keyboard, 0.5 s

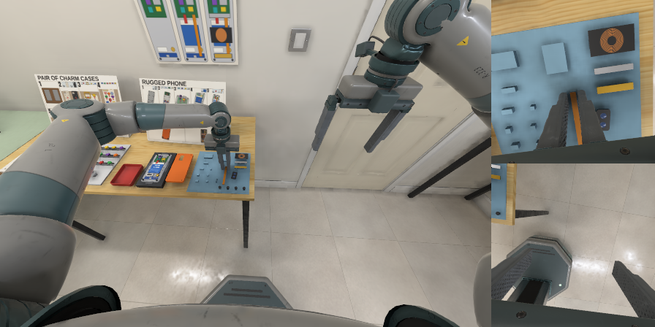R 255 291 320, 0 100 0, 100 0 -5, 128. L -89 557 475, 0 100 0, 100 0 -5, 16. Base. Camera 1379, 0 75 66, 100 0 0

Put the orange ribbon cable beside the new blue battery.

L> x5
